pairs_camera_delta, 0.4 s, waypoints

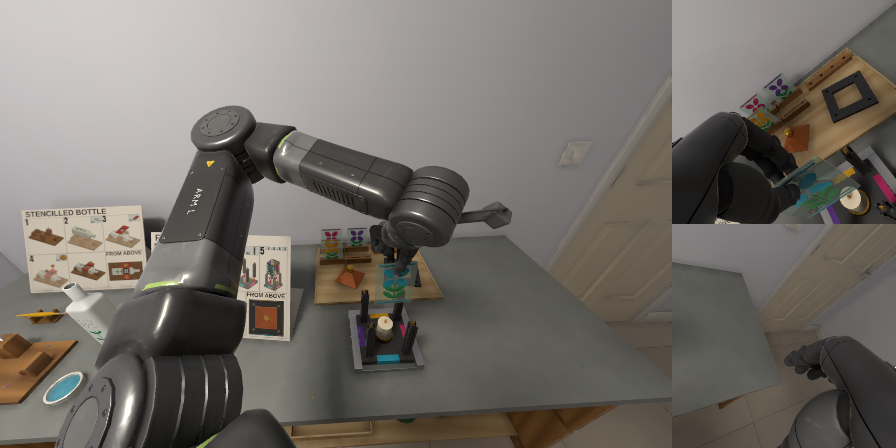R 379 21 149, 3 84 55, 70 -41 59, 96, tips 15 -12 123, 21 106 124, 4 106 125, -13 107 122, -28 104 102. L 122 86 450, 3 84 55, 3 55 -84, 0, tips 15 -40 124, 24 -54 125, 6 -53 125, -10 -42 56, -22 -42 51. Base. Head 44 31. Camera 630, -3 -84 -54

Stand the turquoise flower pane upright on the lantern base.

R: position x=+0 y=+0 z=+0 rotation rx=+0.1 ry=+0.0 rz=+0.0 thumb thumb_x=+0 thumb_y=+0 thumb_z=+0 | L: position x=+4 y=+38 z=-8 rotation rx=-0.6 ry=-0.1 rz=+0.1 thumb thumb_x=+1 thumb_y=-13 thumb_z=-5 index index_x=-1 index_y=+6 index_z=-2 middle middle_x=-1 middle_y=+8 middle_z=-4 ring ring_x=+0 ring_y=+1 ring_z=+1 little little_x=+0 little_y=+0 little_z=+0 | base forward=+0 left=+0 turn_left=+0.0
